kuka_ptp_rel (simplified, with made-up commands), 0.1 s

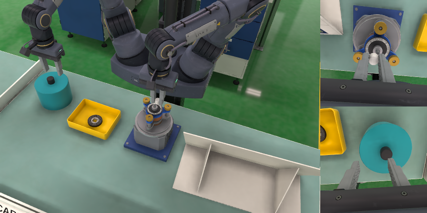R joints -33 15 -47 100 -9 65 -9, 416 -310 174, 0 0 -100, 1 -100 0, 50. L joints 1 24 31 92 -30 79 38, 440 121 214, 0 0 -100, 1 -100 0, 17. Torso joints 477. Base. Camera 1066 334 916, -64 -21 -74, -36 93 4

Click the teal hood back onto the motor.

R: PTP_REL {A1 1.47, A2 0.35, A3 -0.08, A4 0.03, A5 0.42, A6 -0.77, A7 -1.54}
L: PTP_REL {A1 -0.13, A2 0.10, A3 0.00, A4 -0.01, A5 -0.03, A6 -0.03, A7 0.16}
L: GRIP(0.0)
